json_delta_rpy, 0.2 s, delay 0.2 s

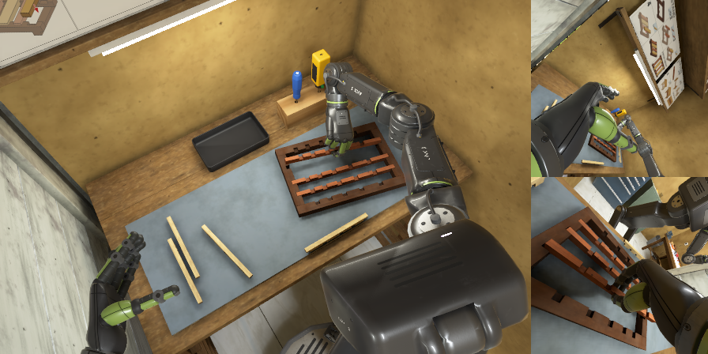R 393 -503 56, 11 21 -97, -79 61 5, 7, tips 15 36 124, 23 58 125, 6 58 125, -10 43 56, -22 42 51. L 387 106 480, -20 -98 8, -97 21 10, 96, tips 15 12 123, 21 -106 124, 4 -106 125, -13 -107 122, -28 -104 102. Base. Camera 95 140 1078, 35 -37 -86, -80 -60 -6

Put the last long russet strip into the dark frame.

{"right": {"position": {"x": -1.9, "y": 1.2, "z": -2.1}, "grip": 0.00}}
